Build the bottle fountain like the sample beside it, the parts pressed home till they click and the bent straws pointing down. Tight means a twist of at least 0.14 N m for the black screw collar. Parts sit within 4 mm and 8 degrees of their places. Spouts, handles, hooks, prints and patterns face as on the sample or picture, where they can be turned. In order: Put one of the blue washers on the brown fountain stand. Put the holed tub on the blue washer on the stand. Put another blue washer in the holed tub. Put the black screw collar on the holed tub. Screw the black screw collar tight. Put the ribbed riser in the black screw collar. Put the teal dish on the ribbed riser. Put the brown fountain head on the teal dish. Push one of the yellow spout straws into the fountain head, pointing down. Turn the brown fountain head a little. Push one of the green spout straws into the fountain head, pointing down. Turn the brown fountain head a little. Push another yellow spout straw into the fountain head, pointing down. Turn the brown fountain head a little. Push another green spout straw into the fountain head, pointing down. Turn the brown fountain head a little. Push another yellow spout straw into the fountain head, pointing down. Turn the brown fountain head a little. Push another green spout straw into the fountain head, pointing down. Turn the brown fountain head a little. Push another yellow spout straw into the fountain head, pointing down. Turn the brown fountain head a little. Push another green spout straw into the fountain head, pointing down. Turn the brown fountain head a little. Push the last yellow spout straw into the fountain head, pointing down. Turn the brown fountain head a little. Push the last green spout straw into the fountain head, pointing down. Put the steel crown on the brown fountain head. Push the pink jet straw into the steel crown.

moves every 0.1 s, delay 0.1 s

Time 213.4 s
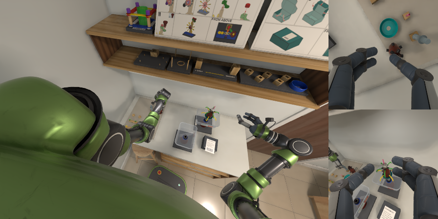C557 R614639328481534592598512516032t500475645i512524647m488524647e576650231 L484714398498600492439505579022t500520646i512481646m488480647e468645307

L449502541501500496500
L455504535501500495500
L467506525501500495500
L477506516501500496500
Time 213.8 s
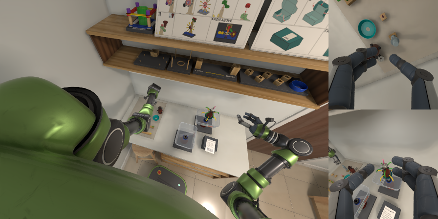C557 R614639328481534592598512516032t500475645i512524647m488524647e576650231 L467715413502600493439507579022t500520646i512481646m488480647e463638319

L488504508501500497500
hold
hold
hold
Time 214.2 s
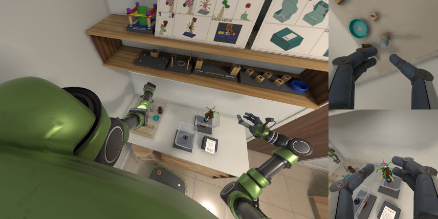C557 R614639328481534592598512516032t500475645i512524647m488524647e576650231 L462717417506600493439509579022t500520646i512481646m488480647e461635324

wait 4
L500500498
hold
hold
R500502499 L500501499
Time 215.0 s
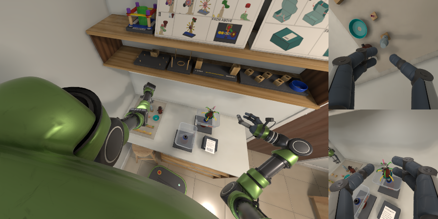C557 R614639328481534592598512516032t500475645i512524647m488524647e576650231 L462717417506600493439509579022t500520646i512481646m488480647e460635324

R500508499e501508501 L500508499e501507502
R500517499e501517501 L500516499e501516502
R499525498e501525501 L500524499e501524502
R499526499e501527501 L500525499e501527501
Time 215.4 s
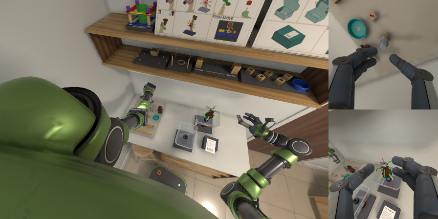C557 R614640328481534592598512516032t500475645i512524647m488524647e576649231 L462718417506600493439509579022t500520646i512481646m488480647e461634324

R500521499e501523501 L500521499e501523501
R500512499
hold
hold
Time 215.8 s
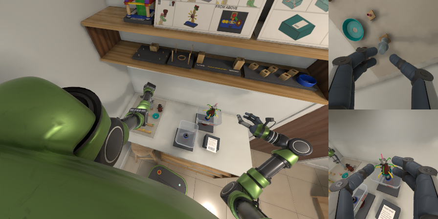C557 R614639328481534592598512516032t500475645i512524647m488524647e576650231 L462717417506600493439509579022t500520646i512481646m488480647e460635324

hold
L500502498
L501506498
L501513498
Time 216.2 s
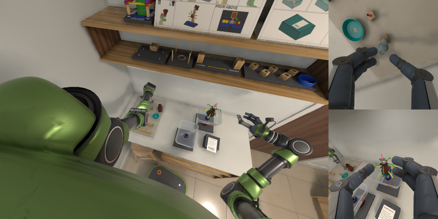C557 R614639328481534592598512516032t500475645i512524647m488524647e576650231 L462717417506600493439509579022t500520646i512481646m488480647e460635324

L501520497
L500523497
L500522498
L500517499
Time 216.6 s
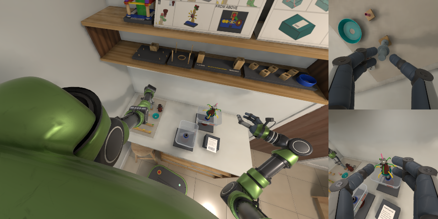C557 R614639328481534592598512516032t500475645i512524647m488524647e576650231 L462724417506600493439509579022t500520646i512481646m488480647e461633326

L500511499
hold
L500501498
hold
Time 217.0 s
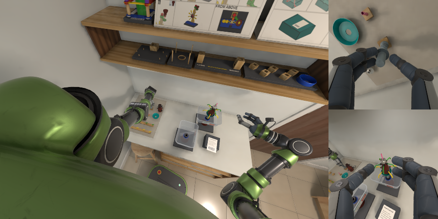C557 R614639328481534592598512516032t500475645i512524647m488524647e576650231 L462728417506600493439509579022t500520646i512481646m488480647e461629330

Lt500496500i500503501m500504500
Lt500495500i500504501m500505500
Lt500495500i500504500m500505500
Lt500495500i500506500m500505500
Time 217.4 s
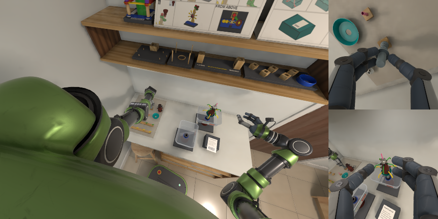C557 R614639328481534592598512516032t500475645i512524647m488524647e576650231 L462728417506600493439509579016t500517646i512483647m488484647e461630330

Lt500495500i500506500m500505500
Lt500499500i500501500m500501500
Lt500491496i500507497m500507497
Lt500482490i500514493m500515493
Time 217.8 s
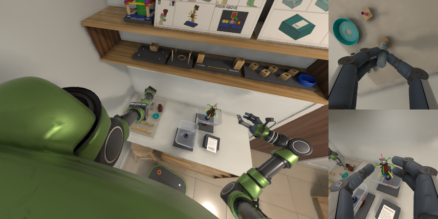C557 R614639328481534592598512516032t500475645i512524647m488524647e576650231 L462728417506600493439509579011t500514646i512486647m488486647e461630330

Lt500475486i500520490m500520490
Lt500477487
Lt500480489i500518491m500519491
Lt500484492i500514493m500515493
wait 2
Li500514494
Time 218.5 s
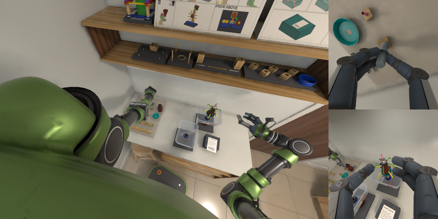C557 R614639328481534592598512516032t500475645i512524647m488524647e576650231 L462728417506600493439509579009t500512644i512486647m488486647e461629330

hold
L499498498
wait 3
L499495498
L500491498500500501500
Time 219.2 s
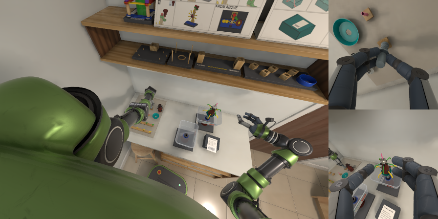C557 R614639328481534592598512516032t500475645i512524647m488524647e576650231 L462728416506600493439509579009t500512644i512486647m488486647e461630330

L502483497500500502500
L506475494500501504500
L514467488499501507500
L522461480499500510500
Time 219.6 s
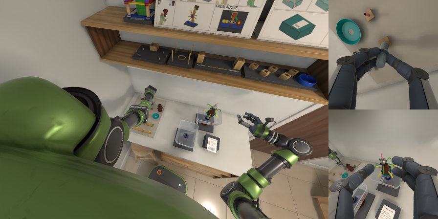C557 R614639328481534592598512516032t500475645i512524647m488524647e576650231 L463724416504600493439508579009t500512644i512486647m488486647e462633326

L531459471499499511500t500482491i500516493m500517493
L537460463499498511500t500480490i500518492m500519492
L541463457500498510500t500478488i500520491m500521491
L542467454502498507500m500521490
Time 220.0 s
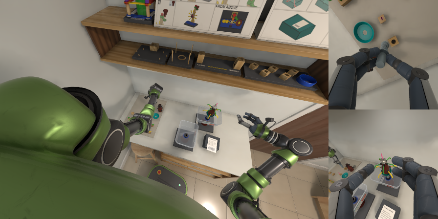C557 R614639328481534592598512516032t500475645i512524647m488524647e576650231 L471711409493599492438502579009t500512644i512486647m488485647e466640316

L543470452503498504500
L544473451503498501500
L545474451503498498500
L545475452503499496500
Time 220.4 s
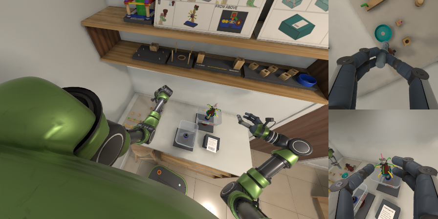C557 R614639328481534592598512516032t500475645i512524647m488524647e576650231 L485701394487599495437495577009t500511644i512486647m488485647e470646303

L546475452502500495500
R499499499 L546476453502500494500
L546476453501500493500
L546476453501501492500
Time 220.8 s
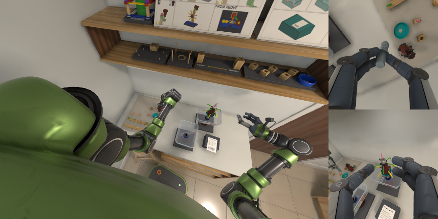C557 R614639328481534592598512516032t500475645i512524647m488524647e576650231 L500693379492600499436495577009t500511644i512486647m488485647e471650293

L546478452500501491500
L546479452500501491500
L545483451499501491500
L545486450498502491500
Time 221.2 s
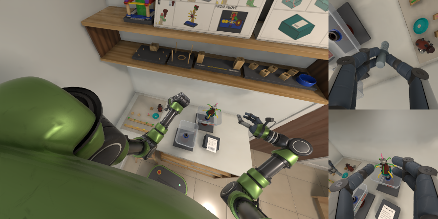C557 R614639328481534592598512516032t500475645i512524647m488524647e576650231 L515686364501600500436500577009t500511644i512486647m488485647e471652286

L545494450497502493500
L544503451496502494500
L541515453495501497500
L538526456495501499500
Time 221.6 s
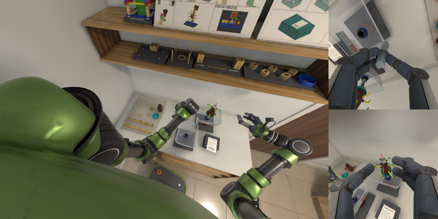C557 R614639328481534592598512516032t500475645i512524647m488524647e576650231 L530683348509600498438507578009t500511644i512486647m488485647e473652282

L531534462496501502500
L524537469497501503500t500480489i500519491m500519491
L516532478498501503500t500479489m500520491
L509523485498501503500t500478488i500520490m500521490
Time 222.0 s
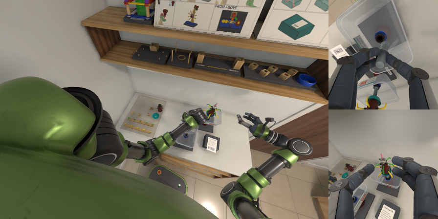C557 R614639328481534592598512516032t500475645i512524647m488524647e576650232 L541693335508600494439510579009t500511644i512486647m488485647e476652280

L504513492t500480489i500519491m500519491
Lt500485493i500515494m500515494
hold
hold
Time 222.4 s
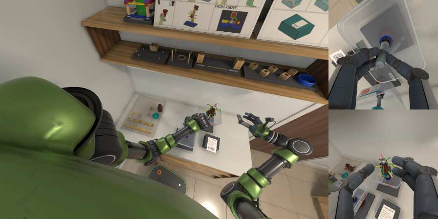C557 R614639328481534592598512516032t500475645i512524647m488524647e576650232 L544699331505600492439509579009t500511644i512486647m488485647e477651279

hold
hold
hold
L498500501
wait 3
L499502501500500499500
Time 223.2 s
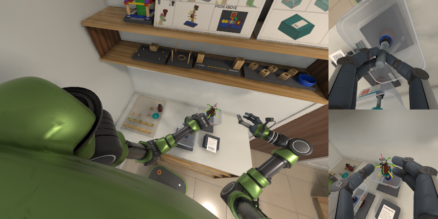C557 R614639328481534592598512516032t500475645i512524647m488524647e576650231 L544699331505600492439509579009t500511644i512486647m488485647e477651279

L499505502499500498500
L499507502
L499506501
L499505500500500499500
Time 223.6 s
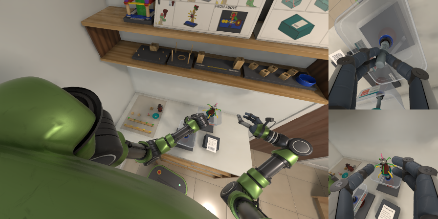C557 R614639328481534592598512516032t500475645i512524647m488524647e576650231 L544701332506599491439511579009t500511644i512486647m488485647e477652280

L498504500
hold
hold
L499500499
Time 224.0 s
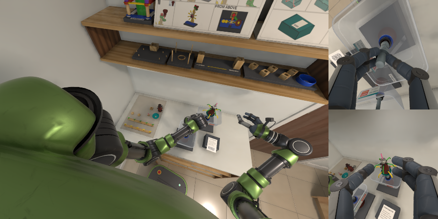C557 R614639328481534592598512516032t500475645i512524647m488524647e576650231 L544702332507599491440511579009t500511644i512486647m488485647e476652280

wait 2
L499502499
L499504500
L499508500
L499510500
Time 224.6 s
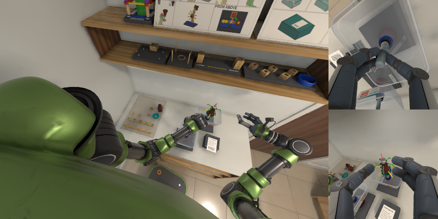C557 R614639328481534592598512516032t500475645i512524647m488524647e576650231 L544703332507599491440511579009t500511644i512486647m488485647e476652279

L499511499
L499510499
L499510499
L499512499t500483491i500517492m500517492
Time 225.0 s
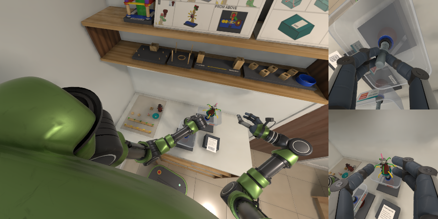C557 R614639328481534592598512516032t500475645i512524647m488524647e576650232 L544706332507599491440511579009t500511644i512485647m488485647e477652280

L498514499t500480490i500519491m500519491
L499514499t500478488i500521490m500521490
L500514499
L500514499t500479489
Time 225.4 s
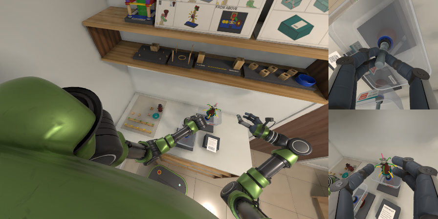C557 R614639329481534592598512516032t500475645i512524647m488524647e577650233 L545706333507599491440511579009t500511643i512485647m488485647e478652281

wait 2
L499507499
L499501499i500521491
L499500499t500486494i500515494m500515494
Lt500499500i500503498m500504498
L499500499500500500500t500510502i500495499m500496499
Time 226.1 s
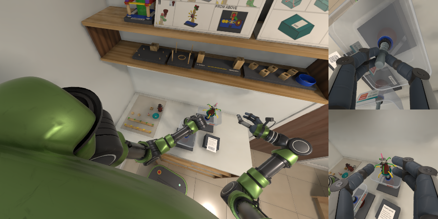C557 R614639329481534592598512516032t500475645i512524647m488524647e576650232 L544706333507599491440511579009t500511643i512485647m488485647e477652280

Lt500512503i500494500m500494500
Lt500513503i500493500m500493500
Lt500509502i500497501m500496501
Lt500502500m500499500
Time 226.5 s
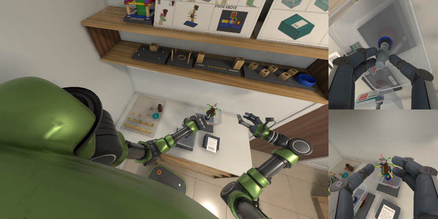C557 R614639328481534592598512516032t500475645i512524647m488524647e576650232 L544706332506599491440511579024t500521645i512480646m488480646e476652280

Lt500499500
L498496499
L498492499t500498500
L498483500
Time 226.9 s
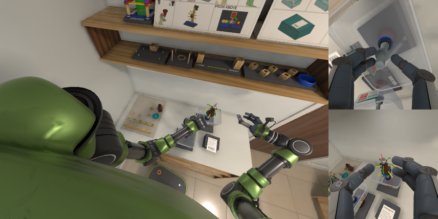C557 R614639328481534592598512516032t500475645i512524647m488524647e576650231 L544706332507599491440511579027t500523646i512479647m488479647e476652279

L497476502499500500500
L492471507498498500500
L485471515497497499500t500504500i500496500m500496500
L475478525496495500500t500512500i500488500m500488500
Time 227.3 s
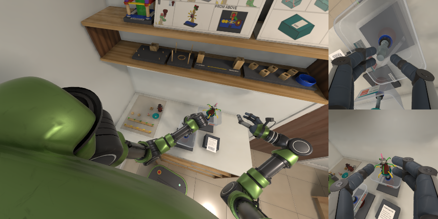C557 R614639328481534592598512516032t500475645i512524647m488524647e576650232 L543700333507599490439512578025t500522646i512479647m488479646e476652280

L465488534496493501500t500520500i500480500m500480500
L458500540498493502500t500524500i500476500m500476500
L453510542499493503500
L452519542500494504500
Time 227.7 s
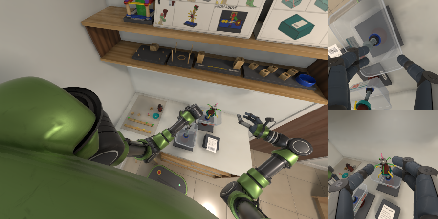C557 R614639328481534592598512516032t500475645i512524647m488524647e576650232 L534694343507599487434515574060t500539646i512462647m488462647e475651283

L451525541501495505500i500496499
L452529540501496505500
L453532538502497505500
L454534537502497504500
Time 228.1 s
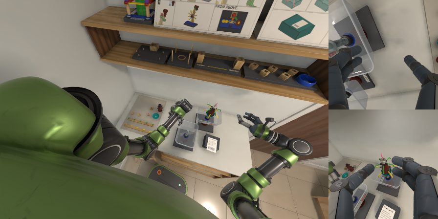C557 R614639328481534592598512516032t500475645i512524647m488524647e576650231 L519702356503599487429512570080t500549646i512452647m488452647e472651287

L454535537502498504500
L454535538503498503500
L455534538503499503500
L454533538504498502500
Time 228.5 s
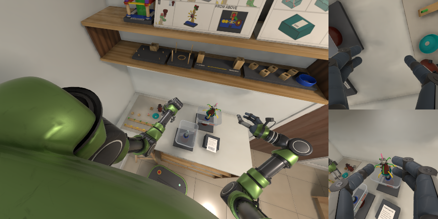C557 R614639328481534592598512516032t500475645i512524647m488524647e576650231 L504713369499599488427508568080t500549646i512452646m488452647e470651291

L453533537505498502500
L453533536506498501500
L454533534506498500500
L458533530506498499500
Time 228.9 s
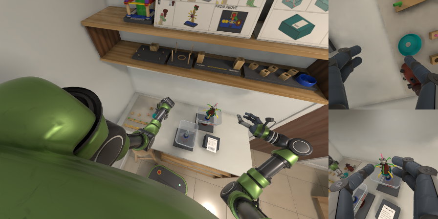C557 R614639328481534592598512516032t500475645i512524647m488524647e576650231 L489724381498600492425503566080t500549646i512452646m488452647e468649297

L464532525506498498500
L474527517505499498500
L483519510504500498500
L491511504503500499500
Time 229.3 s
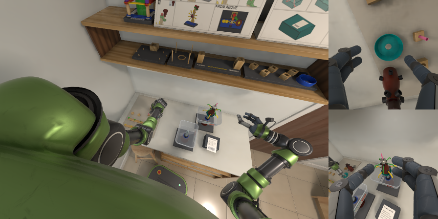C557 R614639328481534592598512516032t500475645i512524647m488524647e576650231 L477735390499600497424501565080t500549646i512452646m488452647e466647303

hold
L498501500
hold
hold
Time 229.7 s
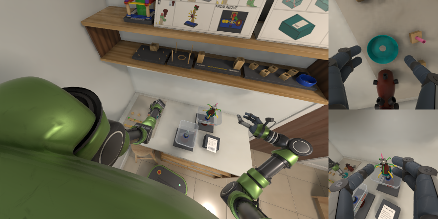C557 R614639328481534592598512516032t500475645i512524647m488524647e576650231 L475738392500600500424500565080t500549646i512452646m488452647e466646305

hold
L500503499
L500508499
L500515499
L500520499
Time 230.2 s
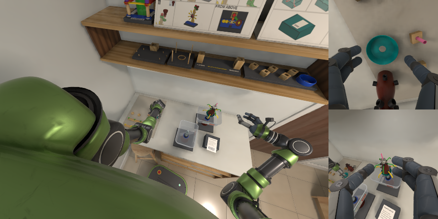C557 R614639328481534592598512516032t500475645i512524647m488524647e576650231 L475740392500600500424500565080t500549646i512452646m488452647e466646305

L500518499
L500513499
L499507499
hold
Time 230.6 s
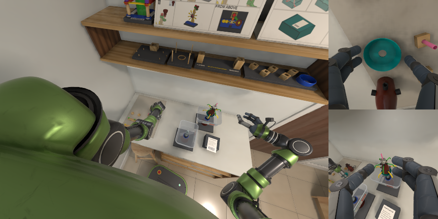C557 R614639328481534592598512516032t500475645i512524647m488524647e576650231 L475745392500600500424500565080t500549646i512452646m488452647e467644309

L499500499
Lt500496500i500504500m500504500
Li500505500m500505500
Lt500496500i500505500m500505500
Lt500496500i500505500m500505500
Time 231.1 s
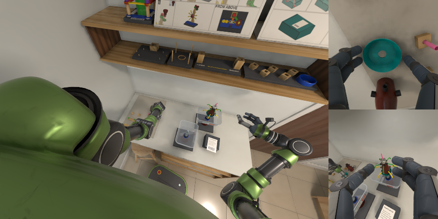C557 R614639328481534592598512516032t500475645i512524647m488524647e576650231 L475746392500600500424500565075t500547646i512454646m488454647e467643310

Lt500495500i500505500m500505500
Li500505500m500505500
Lt500495500i500505500m500505500
Lt500499500i500501500m500501500
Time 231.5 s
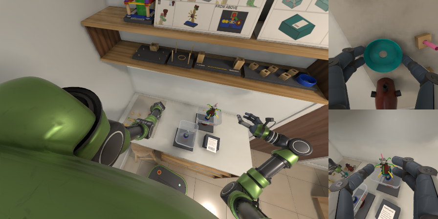C557 R614639328481534592598512516032t500475645i512524647m488524647e576650231 L475746392500600500424500565066t500543646i512460646m488460647e467643310

Lt500496500i500503500m500502500
Lt500492499i500505500m500505500
Lt500490498i500507499m500507499
hold
Lt500491499i500509499m500508499
hold
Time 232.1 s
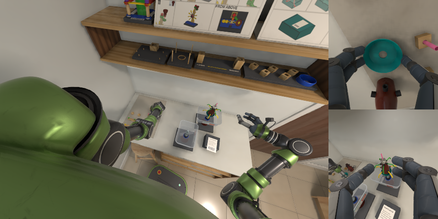C557 R614639328481534592598512516032t500475645i512524647m488524647e576650231 L475746392500600500424500565063t500541645i512460646m488461647e467643310

hold
L500496499
L500492499
L502483497500501501500
L506474495499501502500
L515465489498502503500
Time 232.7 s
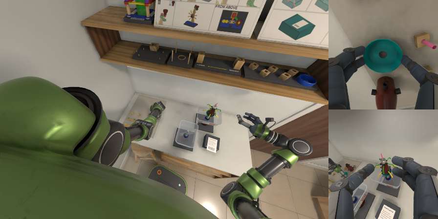C557 R614639328481534592598512516032t500475645i512524647m488524647e576650231 L475744392500600500424500565063t500541645i512461646m488461646e467644308

L525459482497503504500
L535458473496505504500
L543459467495506503500
L547462462495506502500
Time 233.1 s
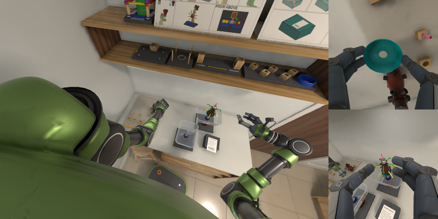C557 R614639328481534592598512516032t500475645i512524647m488524647e576650231 L482732387496600498426498567063t500541645i512461646m488461646e468648300

L549463459496506501500
L549463457496505500500
L548461457497505500500
L547460458498506499500
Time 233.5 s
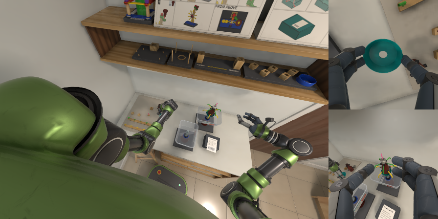C557 R614639328481534592598512516032t500475645i512524647m488524647e576650231 L497720375493600494431500572063t500541645i512461646m488461646e469650292

L547460459498506498500
L546460458499506497500
L547461458499507496500
L547463457499508495500
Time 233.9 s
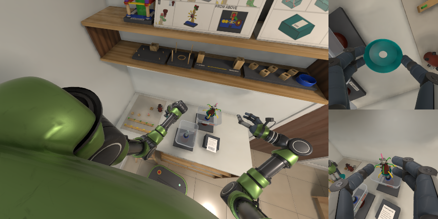C557 R614639328481534592598512516032t500475645i512524647m488524647e576650231 L513707361494600493436502577063t500541645i512461646m488461646e471652286

L548467455500509495500
L548472453500510495500
L548478452501511496500
L544488455502512497500
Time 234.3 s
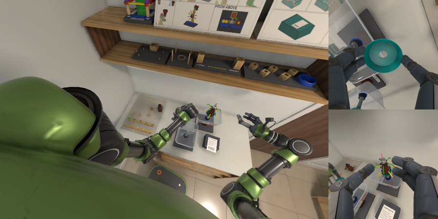C557 R614639328481534592598512516032t500475645i512524647m488524647e576650231 L529696347498600493444505582063t500541645i512461646m488461646e473652282

L538496460504511498500
L528503470504509499500
L518506479504506499500
L509505488
